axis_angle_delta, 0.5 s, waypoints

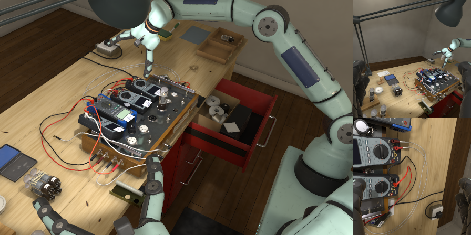R 855 -258 252, 46 -1 -89, 89 -2 46, 152, tips 0 -92 177, 15 91 178, -15 91 178. L 460 515 546, 77 -62 -13, -58 -77 24, 152, tips 0 92 177, 15 -91 178, -15 -91 178. Camera 257 818 1017, 24 -72 -65, -89 -43 14

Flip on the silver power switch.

right position: -2.4 0.0 4.6; rotation: 0.00 0.98 0.21 1.9; thumb: 0.0 -0.1 0.0; index: 0.0 -0.1 0.0; middle: 0.0 0.0 0.0
left position: 0.0 -0.1 0.0; rotation: 0.21 0.83 -0.51 0.1; thumb: 0.0 0.0 0.0
